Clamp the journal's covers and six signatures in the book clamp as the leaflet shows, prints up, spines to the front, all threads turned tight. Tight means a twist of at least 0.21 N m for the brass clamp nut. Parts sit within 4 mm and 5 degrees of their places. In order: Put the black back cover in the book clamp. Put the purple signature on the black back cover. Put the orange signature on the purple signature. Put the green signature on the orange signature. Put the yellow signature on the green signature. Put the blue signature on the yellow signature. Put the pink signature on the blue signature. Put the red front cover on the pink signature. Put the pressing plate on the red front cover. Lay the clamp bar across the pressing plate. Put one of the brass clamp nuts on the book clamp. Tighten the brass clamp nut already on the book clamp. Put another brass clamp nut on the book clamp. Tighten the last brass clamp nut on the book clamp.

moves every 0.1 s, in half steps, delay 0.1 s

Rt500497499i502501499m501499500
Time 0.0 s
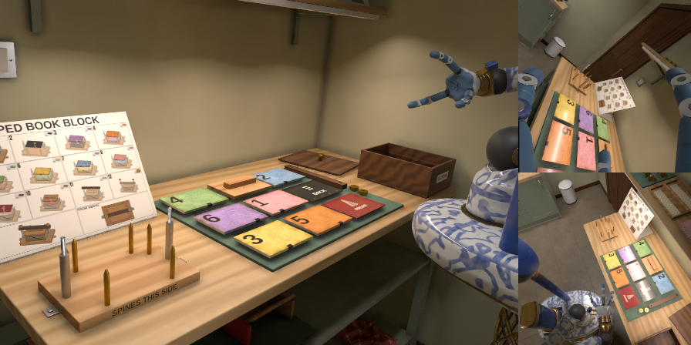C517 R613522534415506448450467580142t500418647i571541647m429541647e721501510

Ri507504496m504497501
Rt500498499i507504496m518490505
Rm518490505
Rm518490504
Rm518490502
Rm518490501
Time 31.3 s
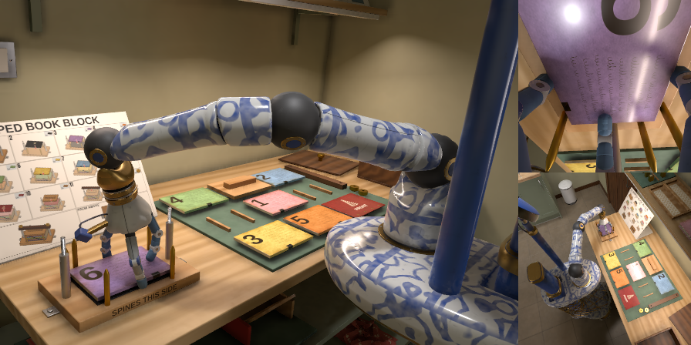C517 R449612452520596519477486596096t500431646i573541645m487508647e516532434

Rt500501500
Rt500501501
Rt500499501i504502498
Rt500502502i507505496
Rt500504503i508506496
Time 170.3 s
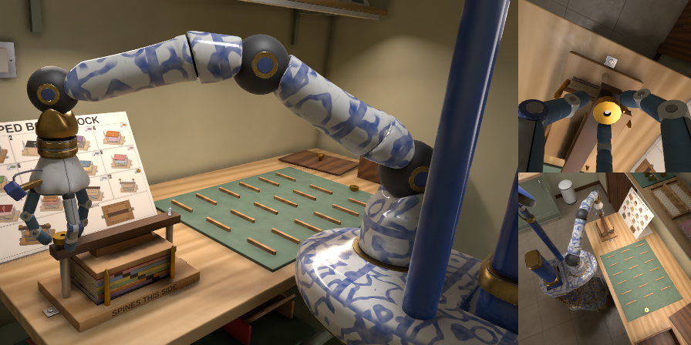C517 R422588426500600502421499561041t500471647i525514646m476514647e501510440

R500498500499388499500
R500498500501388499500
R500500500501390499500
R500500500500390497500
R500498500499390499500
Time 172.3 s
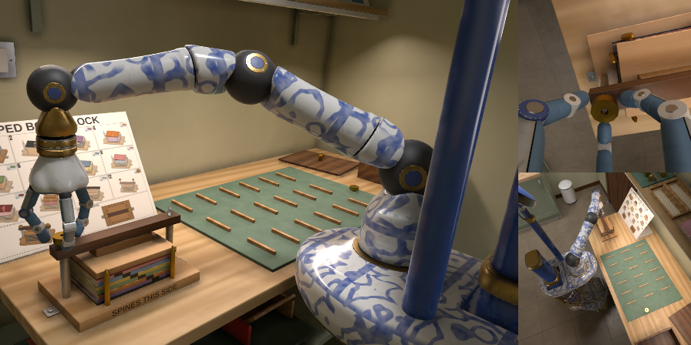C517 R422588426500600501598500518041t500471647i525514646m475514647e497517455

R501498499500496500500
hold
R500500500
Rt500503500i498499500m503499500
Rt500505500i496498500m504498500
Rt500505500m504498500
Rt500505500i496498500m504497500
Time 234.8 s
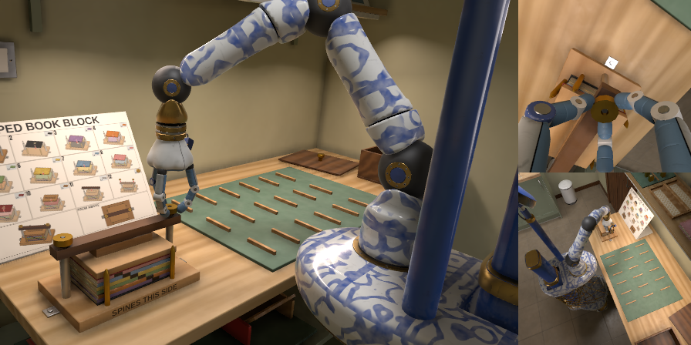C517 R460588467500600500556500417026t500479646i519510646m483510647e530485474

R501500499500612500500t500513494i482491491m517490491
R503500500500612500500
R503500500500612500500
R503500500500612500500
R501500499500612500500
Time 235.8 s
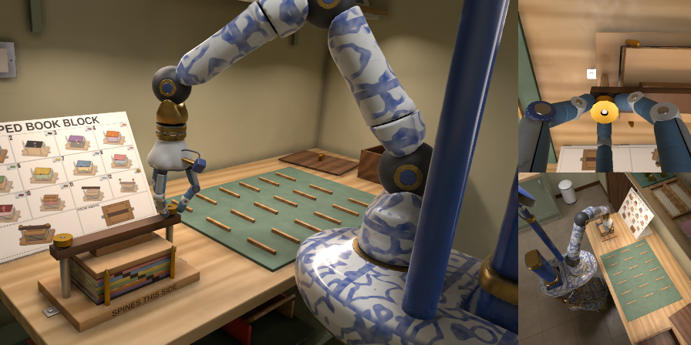C517 R460588467500600500400500492025t500479646i518511646m482510647e529482460

R501500499500610500500
R501500499500612500500
R501500499500612500500t500512495i484490492m518491491
R501500499500612500500
R501500499500612500500
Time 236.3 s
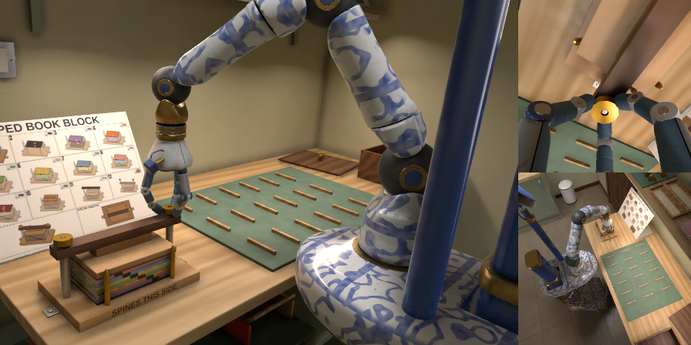C517 R460588467501600500442500581025t500479646i518510646m483510647e528482454

R501500499500612500500
R501500499500614500500
R500500500501612501500
R500500500501610501500
R500500500500612500500
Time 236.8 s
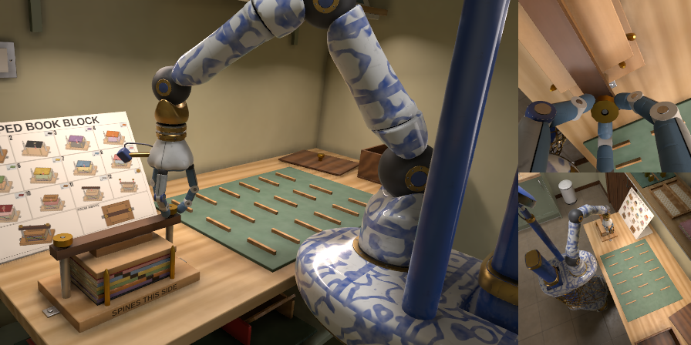C517 R460588467500600500541500591025t500479646i519510647m483511647e527482448

R500500500500612500500
R500500500500612500500
R501500501500610500500
R501500501503612500500e493508466
R501500501503606500500i482492492m516490491
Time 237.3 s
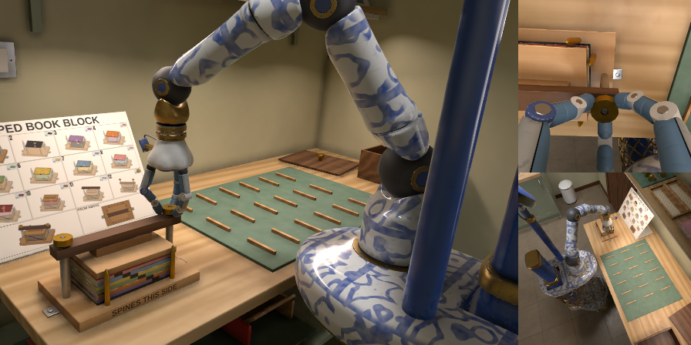C517 R460588467500600500599500511025t500479646i519510647m483510647e525483441

R501500501500566500500
R501500501500524500500
hold
hold
R501500501500498500500t500510496i487493494m513493494
R501500501500494500500t500503499i496498498m505498498
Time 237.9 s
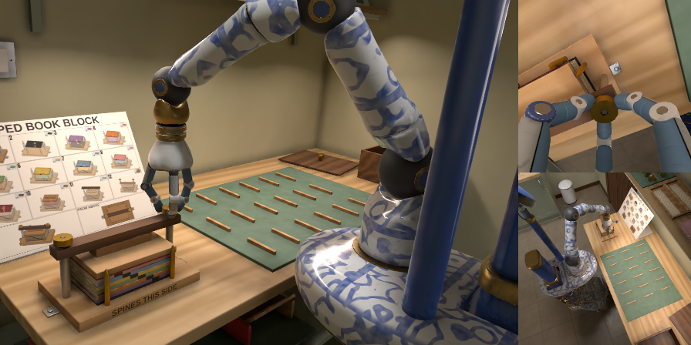C517 R460588467500600500598500482025t500479646i518510647m482509647e525484439

R501500501500480500500t500499500i501500500m500501500
R501500501500460500500t500499500i501501500m499501500
R500500500499428499500t500498500i502501500m499501500
R500500500499404499500t500498500i502501500m499501500
R500500500500392500500t500495500i506503500m495504500
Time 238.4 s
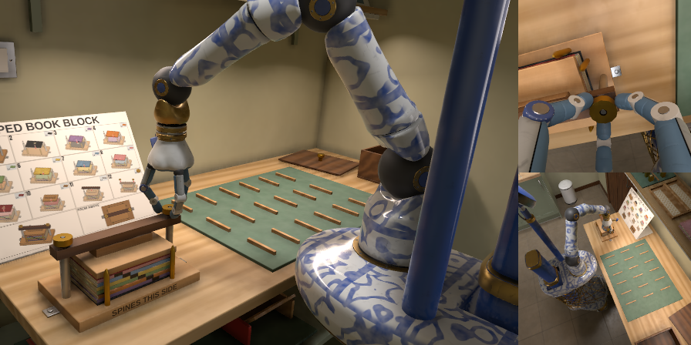C517 R460588467501600500597499522031t500476647i520512647m480510647e525483443

R500498500500388500500
R500498500500386500500t500498500i504502500
R500498500499388499500
R500500500499388499500
R500500500500388500500
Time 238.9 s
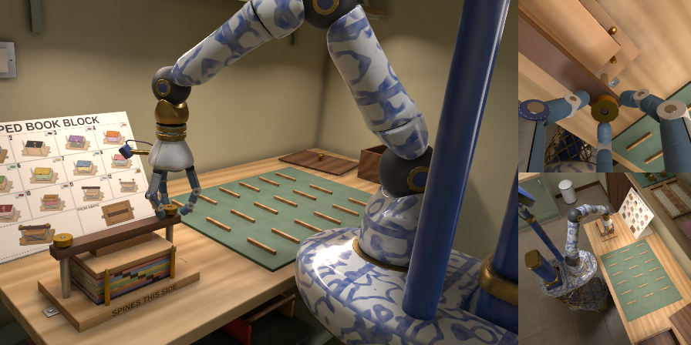C517 R460588467501600500531499595041t500472647i525515647m475514647e527482449

R500500500499390501500
R500498500499390499500
R500500500499388499500
R500500500500388500500
R500500500500388500500
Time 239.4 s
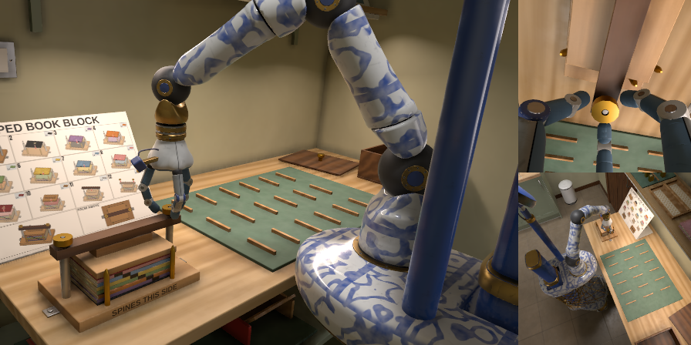C517 R460588467501600500434500575041t500472647i525515647m475514647e528482455

R500498500499388499500
R500500500499388499500
R500500500500390500500
R500500500500390500500
R500500500500388500500
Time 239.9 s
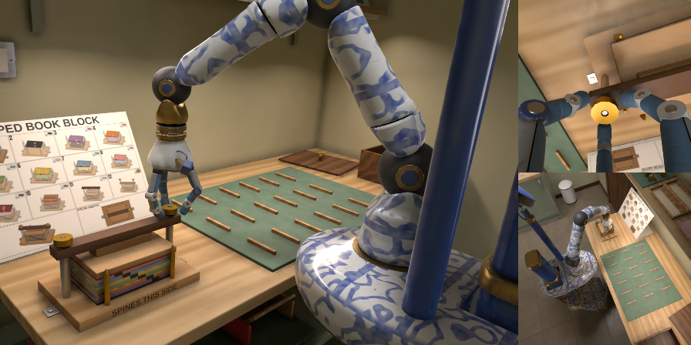C517 R460588467500600500402500481041t500472647i525515647m475514647e529482461

R500500500500388500500
R500500500500390500500
R500498500500388500500
R500498500500388500500
R500500500501388499500
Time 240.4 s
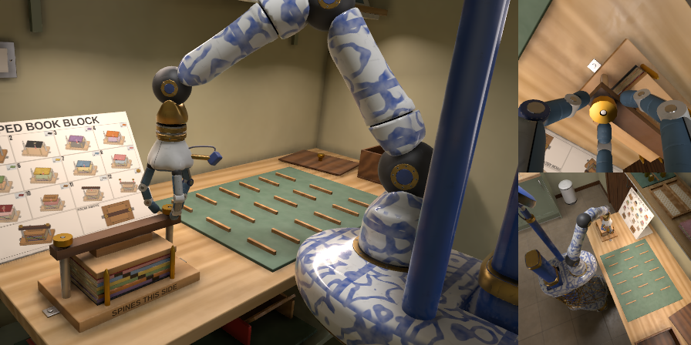C517 R460588467500600500467500406041t500472647i525515647m475514647e530483468

R500500500501390499500
R500500500499388499500
R500500500499388499500e504506523
R500500500500388500500
R500500497500396500500
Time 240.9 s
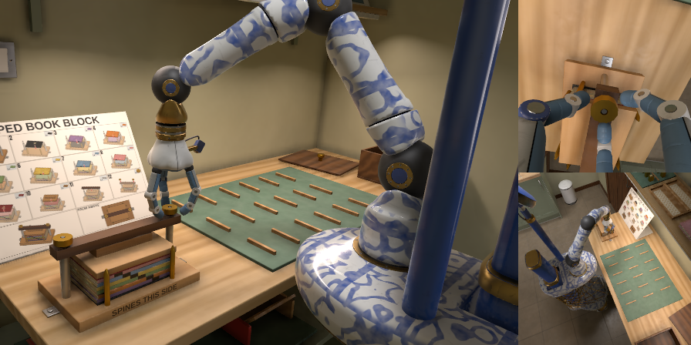C517 R460588467501600500564500423041t500472647i525515647m475514647e530485475

R500498500500434500500
hold
hold
R501500501500500500500
hold
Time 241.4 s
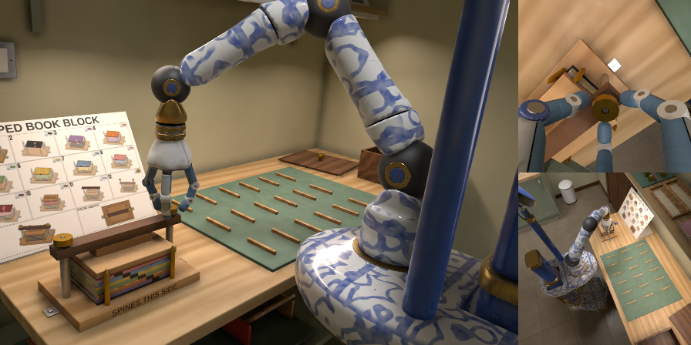C517 R460588467501600500589500454041t500472647i525515647m475514647e531486477

R500500500
Rt500503500i497498500m504498500
Rt500505500i495497500m506497500
Rt500505500
Rt500505500i495497500m506497500
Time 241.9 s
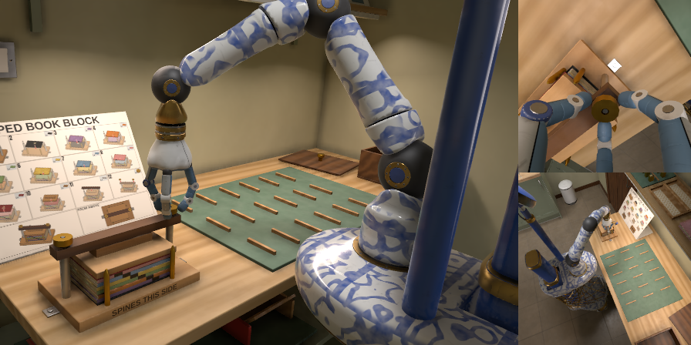C517 R460588467501600500589500454032t500476647i521512647m479512647e530486477

Rt500505500i495497500m506497500
Rt500501500i499499500m506497500
Rt500504498i495497497m505497497
Rt500509496i489493494m511494494
R500500500500508500500t500511495i486492493m513493492
R500500500500544500500
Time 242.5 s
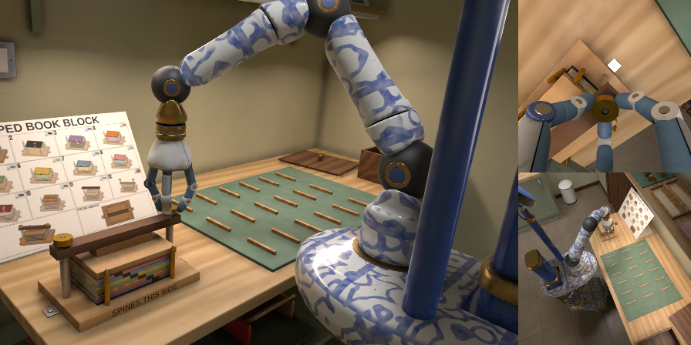C517 R460588467501600500588500452026t500479647i519511647m483510647e530486477

R500500500500584500500m512493494
R503498500500602500500i486493494m512492494
R503498500500606500500t500511496i484493493m513491493
R503500500500608500500t500513495i483492492m515490492
R501500499500608500500t500514494m516490491
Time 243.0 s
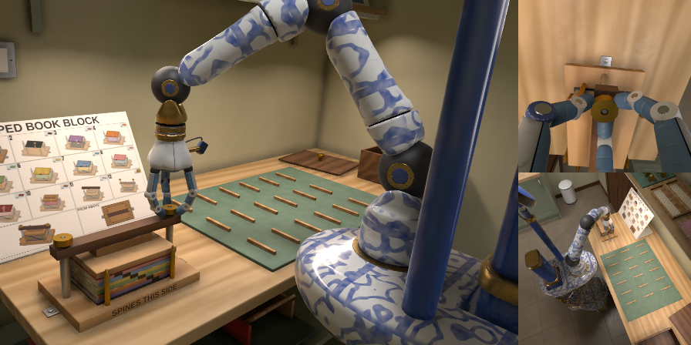C517 R460588467501600500518500402026t500479647i519510646m483510647e530484470

R501500499500608500500
R501500499500608500500
R501498499500606500500
R501498499500608500500
R501500499500606500500
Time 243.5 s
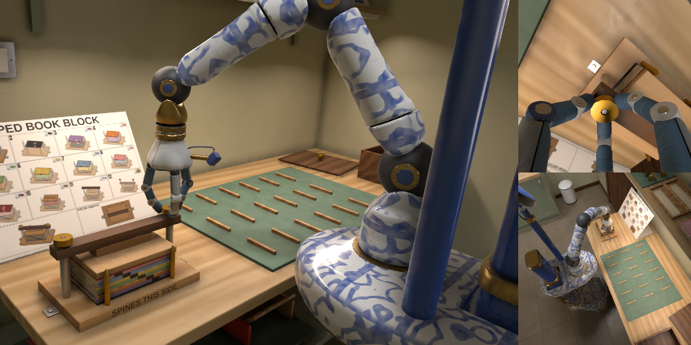C517 R460588467500600500427500432025t500479646i518510646m483510647e529483464

R503500497500606500500
R503500497500606500500
R501500499500608500500
R501498499500608500500
R501498499500608500500
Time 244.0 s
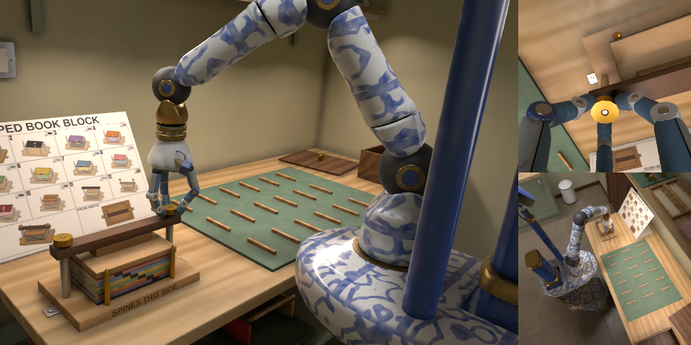C517 R460588467500600500403500524025t500479646i518511646m482510647e528482458

R500500497500608500500
R500500497500608500500
R501498499501606501500
R501500499501608501500
R500500500500608500500
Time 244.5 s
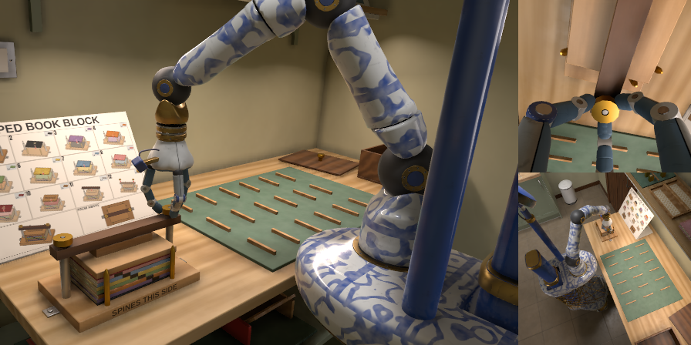C517 R460588467500600500468500595025t500480646i518511647m483510647e528482452

R500498500500606500500
R500500500500608500500
R500500500500608500500
R500500500500606500500
R500500500503608500500
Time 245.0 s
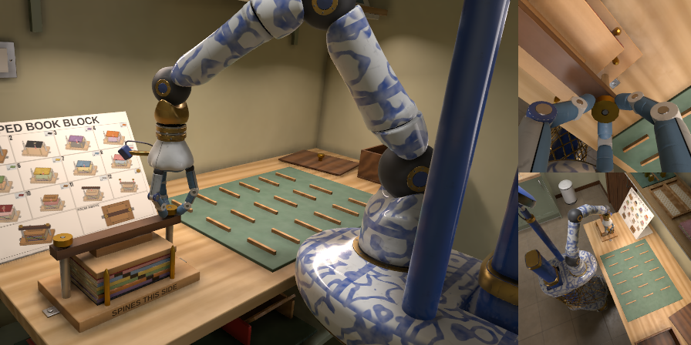C517 R460588467500600499562500578025t500480646i519511647m483510647e526483446

R501500501503608500500
R501500501500606500500
R501500501500606500500
R501500501500598500500
R501498501501564501500
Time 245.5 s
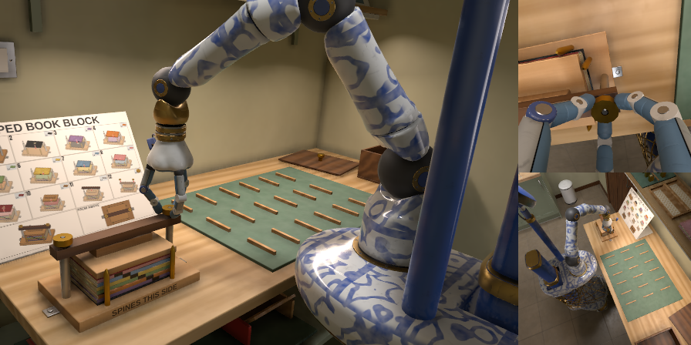C517 R460588467500600500600500492025t500479646i519511647m483510647e525484440

hold
R501500501501504499500
hold
hold
R501498501500496500500t500510496i487493494m513492493
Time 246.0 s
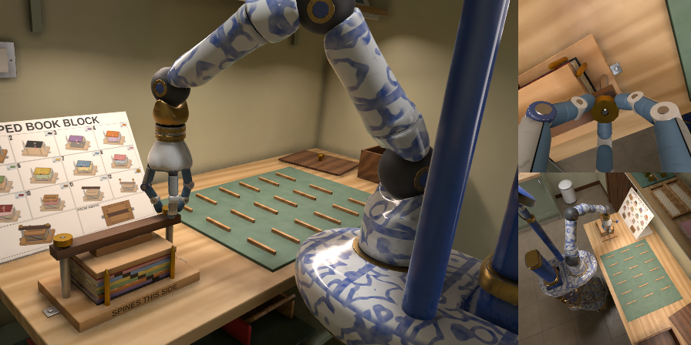C517 R460588467500600501598500481025t500479646i519511647m483510647e525484439

R501498501500492500500t500503499i496498498m504497498
R501500501500478500500t500499500i501500500m499500500
R501500501500460500500t500499500i501501500m499501500
R501500501499432499500t500499500i502500500m499502500
R501500501499408499500t500498500i502501500m499502500
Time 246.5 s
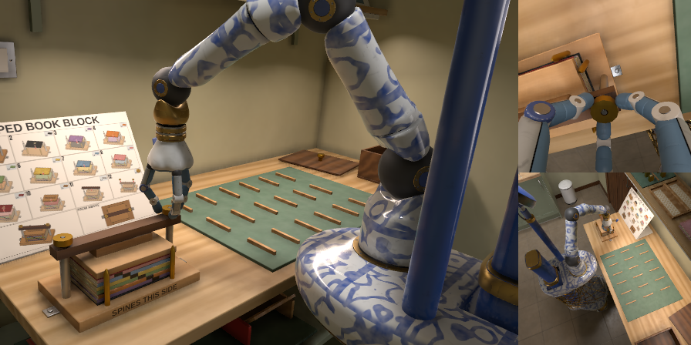C517 R460588467501600500599499512030t500476647i520512647m480511647e525484441

R500500500500398500500t500495500i505502500m495504500
R501498499500398500500t500495500
R500498500500398500500
R500500500499396499500t500499500
R500500500499394499500
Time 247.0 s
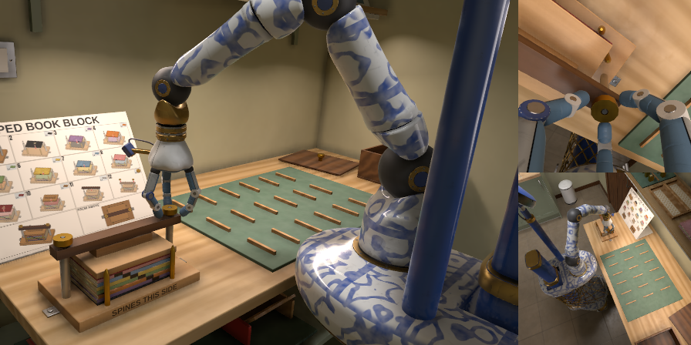C517 R460588467501600501548499588041t500471647i525514647m475514647e526482447

R500498500499396499500
R500500500500398500500
R500500500499398501500
R500500500499396499500
R500498500499396499500
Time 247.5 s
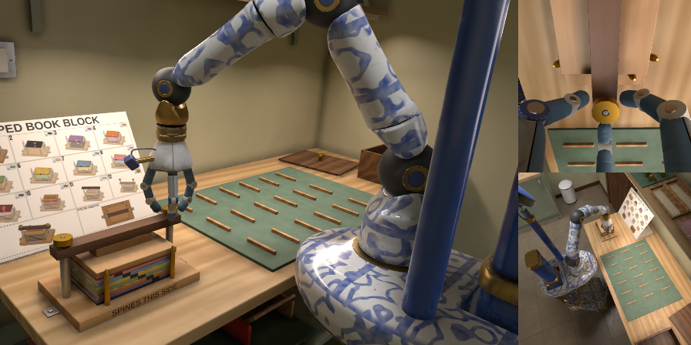C517 R460588467501600500455500589041t500471647i525514647m475515647e528482453

R500500500500396500500
R500500500500398500500
R500498500500396500500
R500500500499396499500
R500500500499396499500
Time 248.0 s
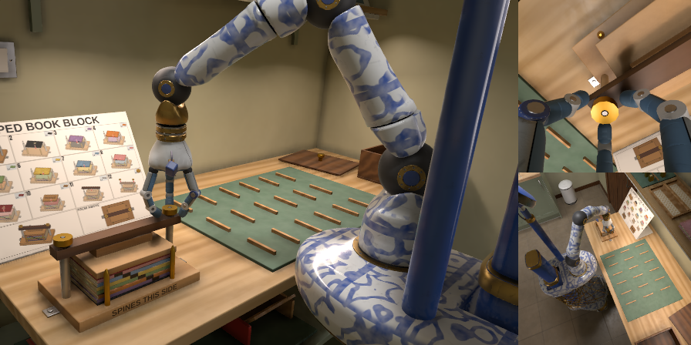C517 R460588467500600500401500513041t500471647i525514647m475515647e529482459

R500500500500402500500
R500500500500438500500
hold
hold
hold
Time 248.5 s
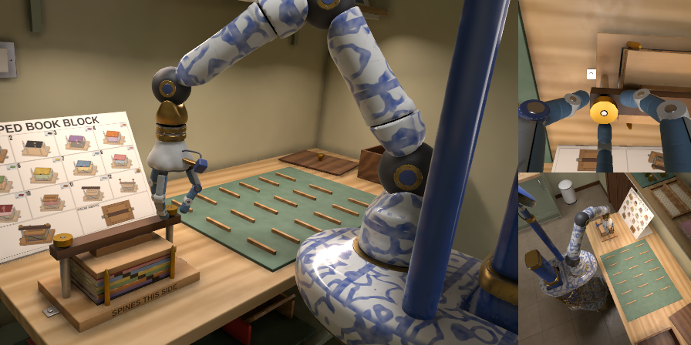C517 R460588467500600500406501467041t500471647i525514647m475515647e529482462

Rt500504500i497498500m504498500
Rt500506500i495497500m506497500
Rt500506500
Rt500506500i495497500m506496500
Rt500506500i495497500m506496500
Rt500501499i495497500m502499499
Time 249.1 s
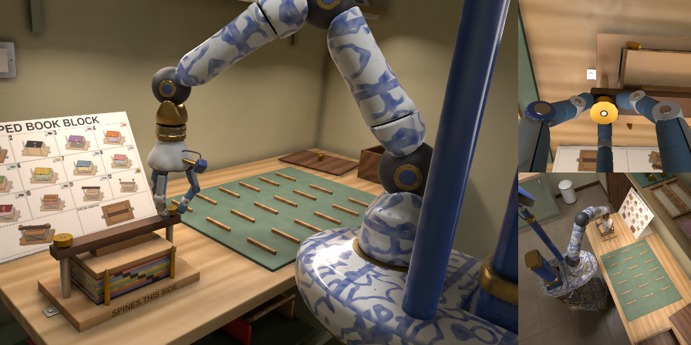C517 R460588467501600500405501467029t500478647i519511647m480512648e529482462

Rt500503499i498499499m504497498
R500500500t500512495i487493493m515491492
Rt500521490i477487486m526485485
Rm525486485
R500498500500506500500i479488487
R500498500500540500500
R500498500500576500500m523485486
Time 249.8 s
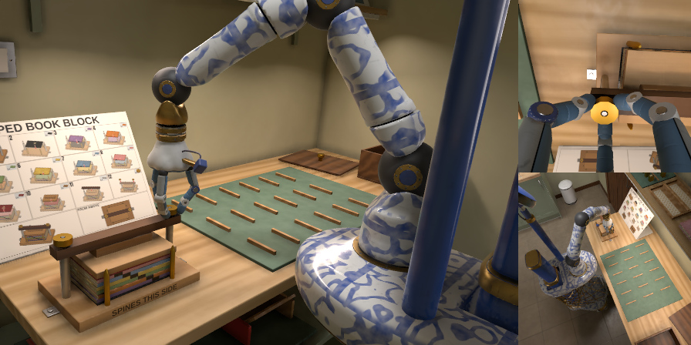C517 R460588467501600500404501473025t500480647i518510646m482512647e529482461

R500498500500594500500i478488487
R500498500500598500500t500521489i475487484m525483483
R500498500501600501500t500523488i472485482m528481481
R500498500501598501500t500525486i470484479m530480478
R500498500500600500500
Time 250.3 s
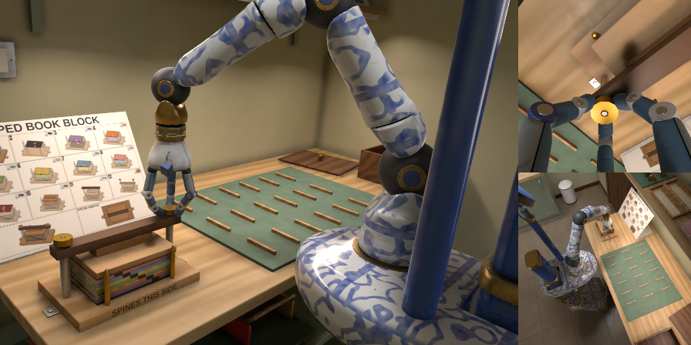C517 R460588467501600500417500556024t500480647i518510646m482511647e528482456

R501498499500600500500
R503498500501598501500
R503498500501598501500
R501498501500598500500
R501498501500598500500
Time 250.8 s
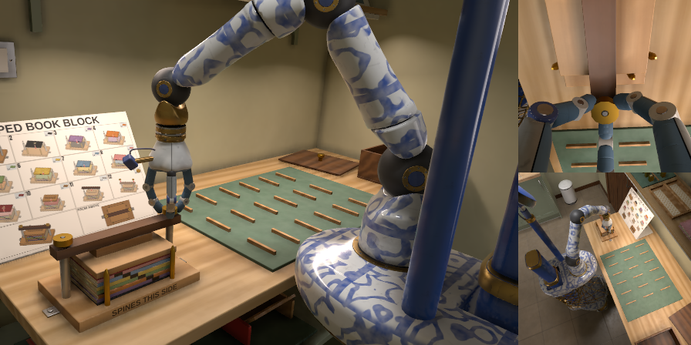C517 R460588467500600500494500600024t500480646i518509646m483512647e527482451

R500498500500600500500t500522489i471487482m525480482
R500498500500592500500t500524487i469488480m525478480
R500498500501560501500t500521489i470491483m522478483
Rt500524487i467489480m524476480
R501498501t500525486i466489478m524474479
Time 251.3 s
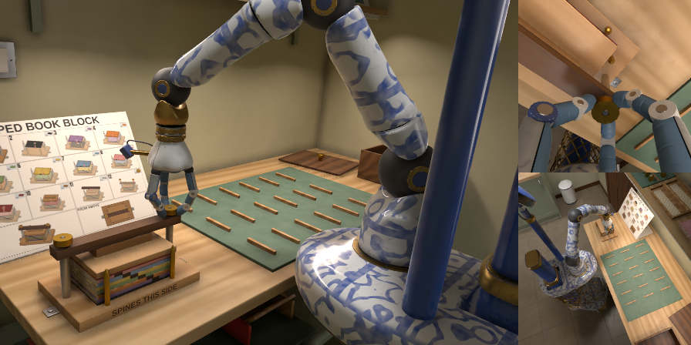C517 R460588467500600500561500579025t500480646i520507646m486514646e526483447

Ri465490478m524473479
Ri465491478m523473479
hold
R501498501500512500500
R501498501500532500500i464492478m523472479e497502486
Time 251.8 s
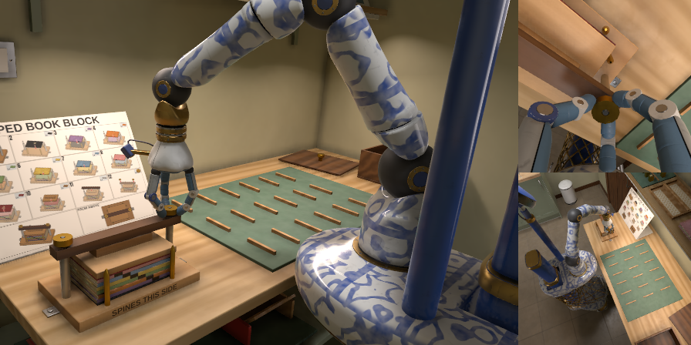C517 R460588467500600500563500578024t500480646i520507646m485513646e527482447

R500498500500534500500
R500498500500520500500t501525486i464493478m522471479
hold
Rt501525487i465495479m523469478
R504498498
R504498498500512500500t501525486i465496479m523468477
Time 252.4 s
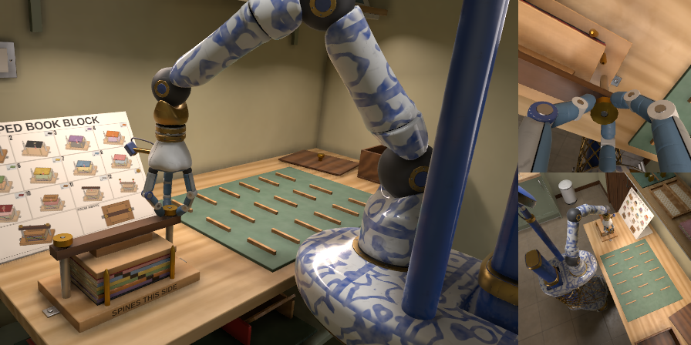C517 R460588467500600500574500568024t500480646i518506646m484514647e526483445

R504498498500530500500
R503498497500534500500t501525486i465497479m522467477
Rt501525486i465499480m521466477
R504498496500508500500
Rt501525486i465501480m520463476
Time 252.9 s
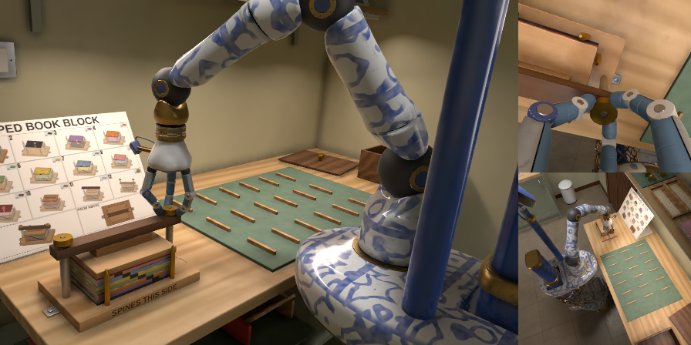C517 R460588467500600500584500555024t500480647i518504645m485516647e526483444

Rt501525486i465502480
Rt501513494i481497491m514480490
Rt500501500i500499500m501500500
Rt500499500i501501500m499500500
Rt500499500i500502500m498500500
Rt500498500i500503500m497500500
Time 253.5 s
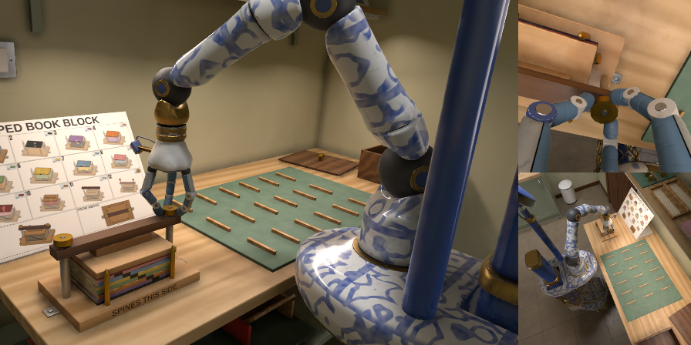C517 R460588467500600500585500553029t500477647i522504646m485517647e526483444

Rm497500500
Rt500494500i503507500m492501500
Rt500495500i504507500m493499500
Ri503508500m494498500
Rt500499499i501505500m497497500
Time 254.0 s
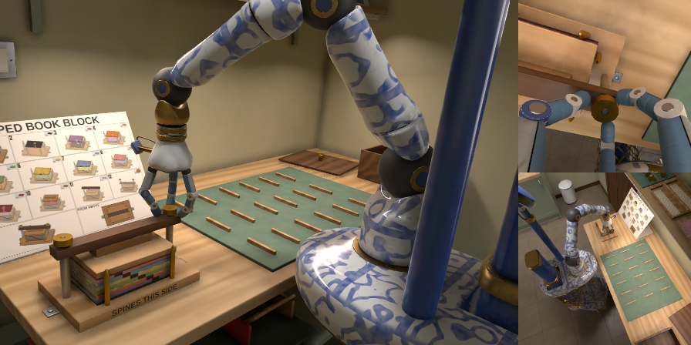C517 R460588467500600500585500553040t500472647i526511646m477516647e526483444

Ri499503500
hold
Ri499500500
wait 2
R500480500t500494500i505503500m495503499
R500458500t500488500i510506500m490506499
R501438501502500510500t500484500i514508500m486508500
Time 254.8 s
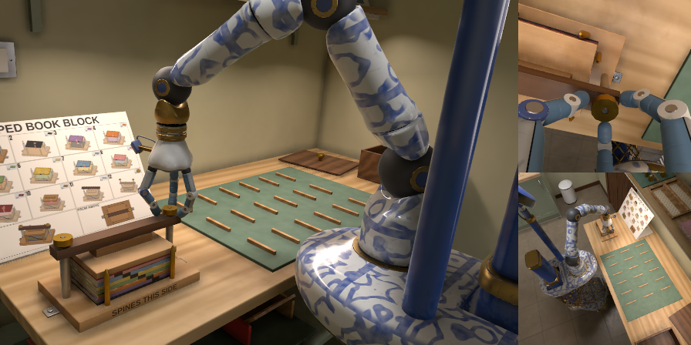C517 R460585467500600500585500553045t500469646i526515646m474515646e528482444

R503428500502500518500t500486500i513508500m486508500
R504430498504500525500t500491500
R503442500505500530500i505503500
R503448500505500532500m498501500
R504448498505500532500
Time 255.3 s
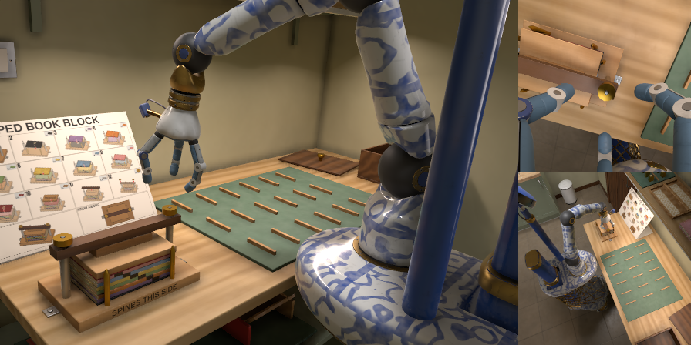C517 R460568467479598504583516553079t500453646i541524646m459524646e547472445

R504448498505500532500
R501448499505500532500
R501452499505498530500
R501458499505498527500
R501468499504500523500
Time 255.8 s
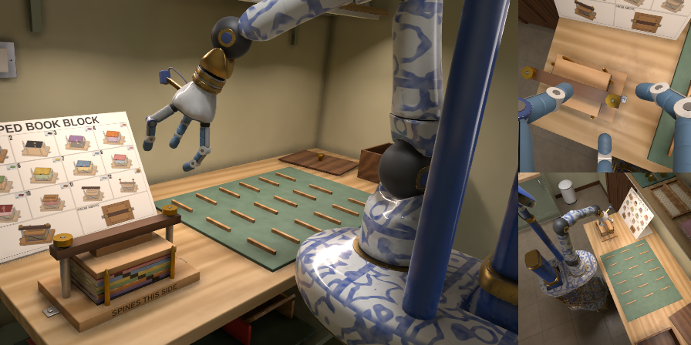C517 R460555467452587508575536555080t500452646i541524646m458524646e566468449

R503476500502500515500
R501488499502500507500
R500496500
hold
hold
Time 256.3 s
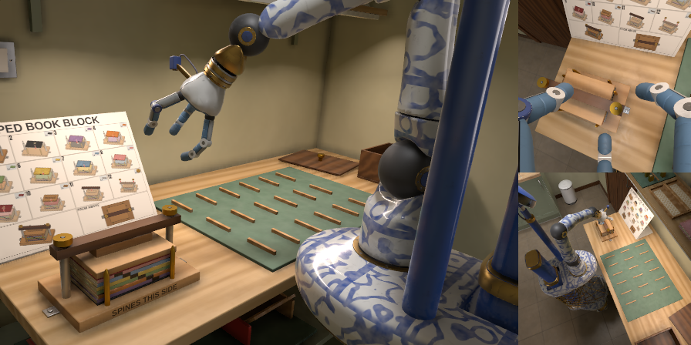C517 R460550467444582510572542556080t500452646i541524646m458524646e570468451

hold
hold
hold
hold
hold
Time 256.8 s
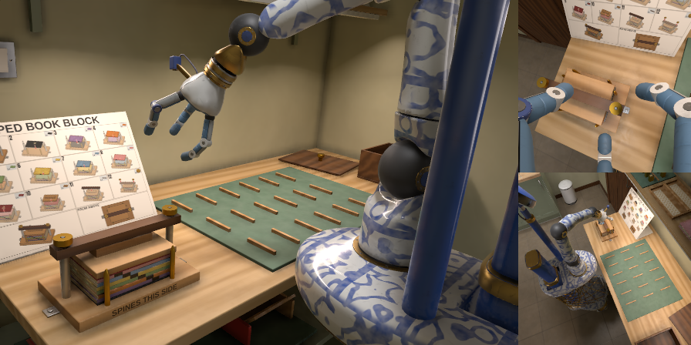C517 R460550467444582510572542556080t500452646i541524646m458524646e570468451

hold
hold
hold
hold
hold
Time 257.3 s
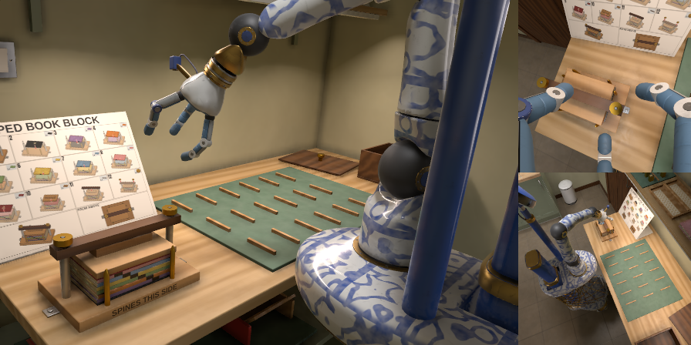C517 R460550467444582510572542556080t500452646i541524646m458524646e570468451

done
